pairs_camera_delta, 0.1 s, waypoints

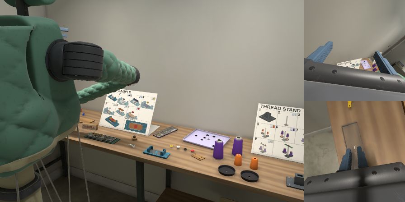R -641 154 1736, -48 72 50, 49 -25 83, 16. L -600 -476 1704, 92 1 39, 39 -7 -92, 110. Base. Camera 711, -1 -96 -29

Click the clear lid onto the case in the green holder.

R: position x=-10 y=+11 z=+7 rotation rx=+0.0 ry=-1.8 rz=-0.4 | L: position x=+1 y=+0 z=+0 rotation rx=+0.1 ry=+0.0 rz=+0.0 | base forward=+0 left=+0 turn_left=+0.0
